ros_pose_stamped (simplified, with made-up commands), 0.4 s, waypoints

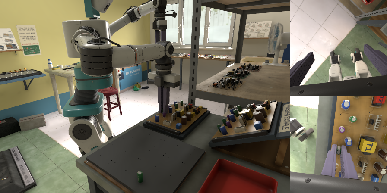R 353 -355 898, 0 0 -100, 66 -75 0, 11. L 439 39 1119, 0 0 -100, 0 -100 0, 128. Base. Camera 170 -1041 1217, 14 93 -34, 99 -16 -4
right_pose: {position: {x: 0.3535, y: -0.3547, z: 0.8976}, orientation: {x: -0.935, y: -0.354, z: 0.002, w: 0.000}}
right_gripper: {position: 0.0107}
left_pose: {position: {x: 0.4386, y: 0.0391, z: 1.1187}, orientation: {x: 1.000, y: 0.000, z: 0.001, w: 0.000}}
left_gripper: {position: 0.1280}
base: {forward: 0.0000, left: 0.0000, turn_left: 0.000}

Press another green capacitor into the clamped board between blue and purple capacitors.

right_pose: {position: {x: 0.3535, y: -0.3547, z: 0.8986}, orientation: {x: -0.935, y: -0.354, z: 0.002, w: 0.001}}
right_gripper: {position: 0.0257}
left_pose: {position: {x: 0.4387, y: 0.0390, z: 1.1186}, orientation: {x: 1.000, y: 0.000, z: 0.001, w: 0.000}}
